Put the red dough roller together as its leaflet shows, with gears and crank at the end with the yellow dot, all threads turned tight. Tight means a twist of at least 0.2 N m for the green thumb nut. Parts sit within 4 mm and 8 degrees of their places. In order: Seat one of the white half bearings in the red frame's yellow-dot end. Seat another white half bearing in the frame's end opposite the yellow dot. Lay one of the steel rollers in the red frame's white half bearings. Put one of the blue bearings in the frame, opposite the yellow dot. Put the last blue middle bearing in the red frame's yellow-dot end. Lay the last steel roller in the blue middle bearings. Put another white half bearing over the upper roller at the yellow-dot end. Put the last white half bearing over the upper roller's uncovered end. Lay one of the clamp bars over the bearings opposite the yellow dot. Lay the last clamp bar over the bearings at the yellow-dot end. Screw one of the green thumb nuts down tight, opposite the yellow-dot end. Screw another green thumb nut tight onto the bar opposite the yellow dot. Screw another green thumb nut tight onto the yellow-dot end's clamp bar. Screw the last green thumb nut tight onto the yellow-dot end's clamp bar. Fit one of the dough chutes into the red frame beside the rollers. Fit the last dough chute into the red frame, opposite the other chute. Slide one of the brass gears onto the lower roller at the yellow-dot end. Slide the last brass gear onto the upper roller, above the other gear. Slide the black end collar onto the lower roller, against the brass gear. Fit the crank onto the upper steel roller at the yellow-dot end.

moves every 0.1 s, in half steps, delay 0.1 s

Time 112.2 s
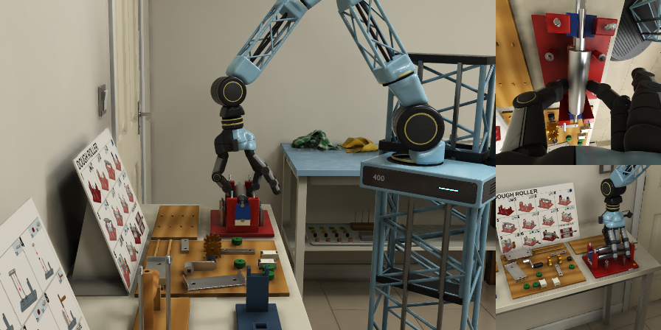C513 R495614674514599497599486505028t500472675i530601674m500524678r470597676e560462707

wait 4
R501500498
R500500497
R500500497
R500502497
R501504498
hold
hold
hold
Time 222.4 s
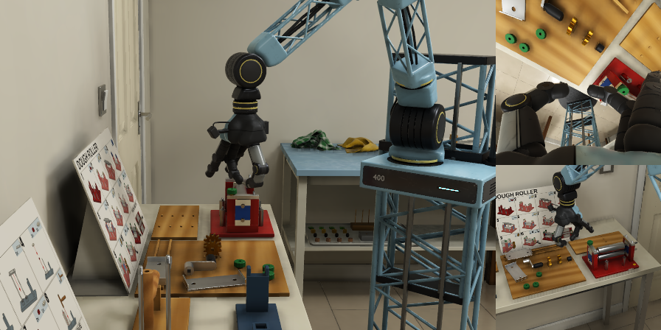C513 R497597621501600500441500581030t500472658i530620661m500525660r470624657e587462653

R508512471500434500500
R509512470500434500500
R506514470500432500500
R508512471498432499500
R508512471498432499500
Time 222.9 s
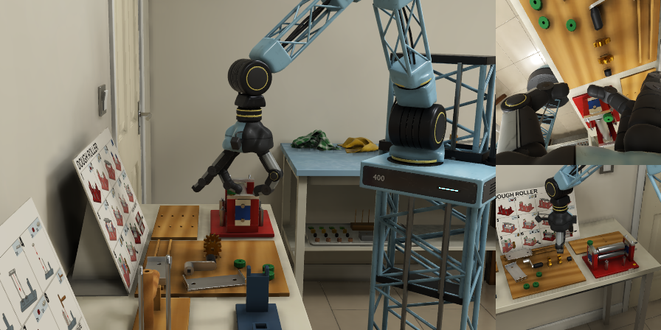C513 R500600613500600501405500531030t500472658i530620661m500525660r470624657e583462654

R508514471498432499500
R509514472499432502500
R509512470499432502500
R508512471500432500500
R508512471500434500500
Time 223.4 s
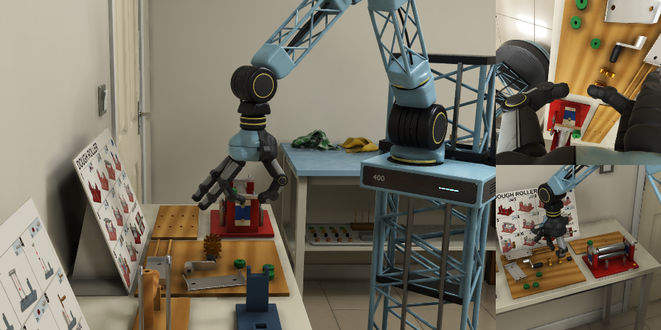C513 R502604606500600500405500469030t500472658i530620661m500525660r470624657e579464655

R508512471500434500500
R509512470498432499500
R508514471498432499500
R508514471500432500500
R508512471500432500500
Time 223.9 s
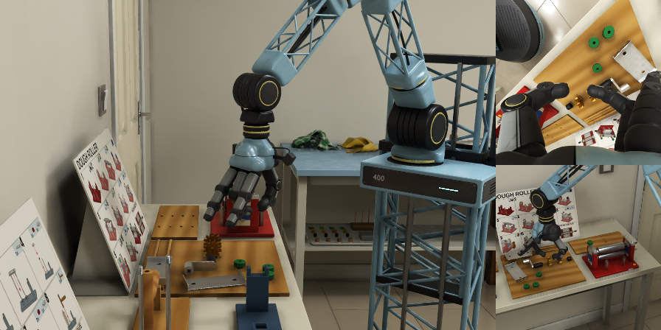C513 R504608598500600500441501419030t500472658i530620661m500525660r470624657e574466655

R509512470500432500500
R508512471498432499500
R509512472498432499500
R508512471499432502500
R509512470499434502500
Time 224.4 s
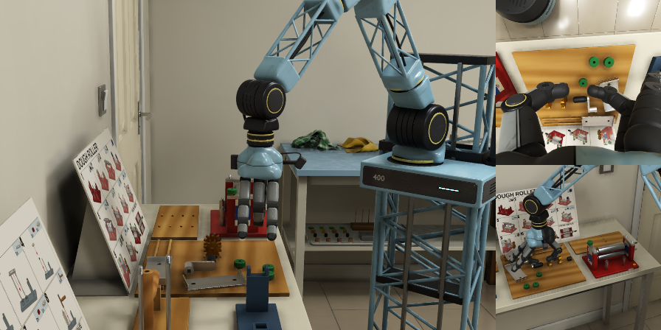C513 R506611590500600501501501400030t500472658i530620661m500525660r470624657e569468655

R509512470500434500500
R508514471500432500500
R507516469498432499500
R509518462498432499500
R511522459500434500500
